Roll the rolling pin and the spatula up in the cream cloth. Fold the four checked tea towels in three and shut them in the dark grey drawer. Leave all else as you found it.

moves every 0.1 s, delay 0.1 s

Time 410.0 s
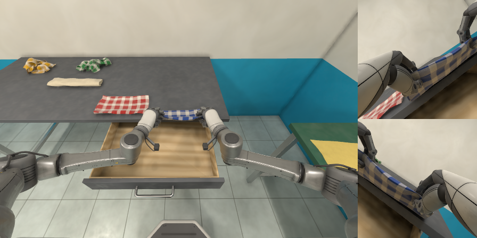C549 R527631373475574562480433572001t518547631i525563635m507565635r489562631e623608283 L477631372524574563481567428000t518452630i525436635m506437635r489441630e379603290 E500548

R492475493491500499500t501516493 L492475492491500500500t501486494e488474508
R490478494491500500500t501516493 L490478494491499500500t501486494m500507497e488474508
R489480495491500500500t501516493 L489481495491500500500t501486494
R487485496492500500500t501516493 L487485497491500500500t501486494
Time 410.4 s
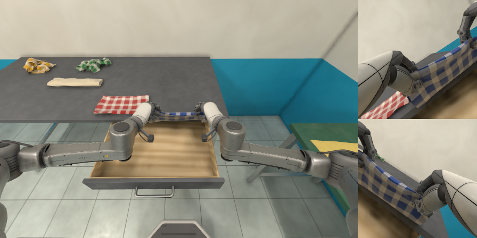C549 R523622370475582552480444580001t518547631i525563635m507565635r489562631e624600291 L473622369524582552482557420000t518452630i525436635m506437635r489441630e374592293 E500548

R484488498492500500500t501516493 L485488498492500500500t501486494
R481490498492500500500t501516493 L481491498493500500500t501486494
R480492498492500499500t501516493 L479492498493500500500t501486494
R479494499493500499500t501516493e482492522 L479493499492500501500t501486494
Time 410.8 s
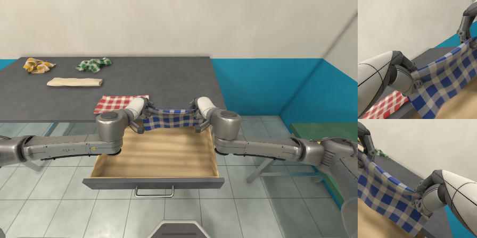C549 R516618369475588541480454587001t518547631i525563635m507564635r489562631e619596300 L466618368524587542482547413000t518452631i525437635m506437635r489441630e368581292 E500548

R480496500493500500500t501516493e483492520 L480495500492500501500t501486494
R483502500494500500500t501516493 L482502500495500500500t501486494
R485508500496500500500t501516493 L484509500497500500500t501486494
R485515501498500500500t501516493 L485516501497500500500t501486494
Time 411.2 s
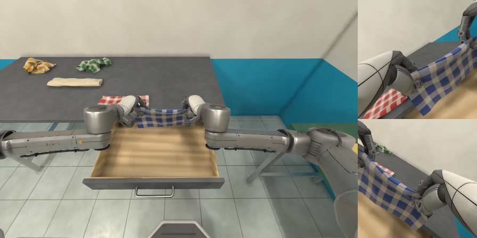C549 R508618368476591532480463591001t518547631i525563635m507564635r489562631e612593308 L458618368524591534482538409000t518453631i525437635m506437635r489441630e363572289 E500548

R485522502498500500500t501516493 L485521502497500500500t501486494e497501494
R487525503497500500500t501516493 L487525503497500500500t501486494
R489525503497500500500t501516493e488510501 L488526502497500500500t501486494
R491522501498500500500t501516493e490508500 L491522501497500500500t501486494
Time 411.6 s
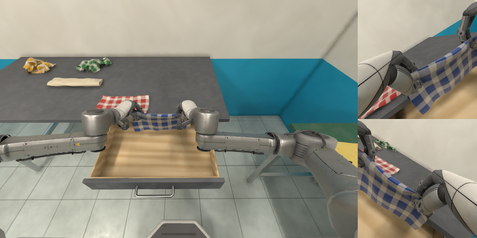C549 R501628370476593528480467592001t518547631i525563635m507564635r489562631e605599309 L452628369524593529482534408000t518453631i525437635m506437635r489441630e361573285 E500548

R493516500498500500500t501516493 L493515501498500500500t501486494
R497508500t501516493 L496508500t501486494
Rt501516493 Lt501485494
Rt501516493 Lt501485494
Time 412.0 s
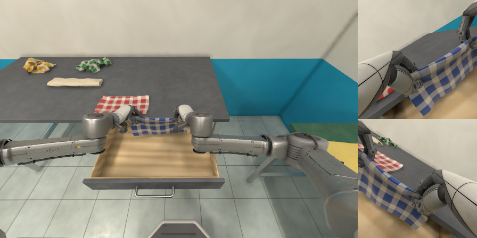C549 R499634370476594526480469593001t518547631i525563635m507564635r489562631e602602309 L449634369524593527482532407000t518453631i525437635m506437635r489441630e361576284 E500548

Rt501516493 Lt501485494i497514495
Rt501516493 Lt501485494
Rt501516493 Lt501485494
Rt501516493 L501499499t501485493
